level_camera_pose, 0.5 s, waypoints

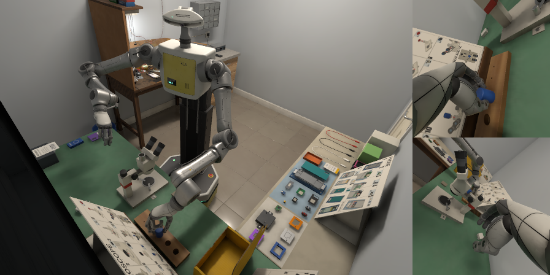R -463 754 874, -10 94 -33, 53 -23 -82, 41, tips 14 22 134, 26 79 135, 7 79 135, -11 44 71. L -137 904 490, -5 94 -34, 100 6 4, 26, tips 15 -30 133, 26 -72 135, 7 -73 135, -11 -44 65. Base. Camera 956, 4 62 78, 100 -7 0
R384688469490594467553477418041t500500500i500500500m500500500r500500500 L466726372495594466600506504026t500500500i500500500m500500500r500500500 B500500500

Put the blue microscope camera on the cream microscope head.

Rm500501500 L464713376493593465600507501011t502476491i498512497m499513495r500498496
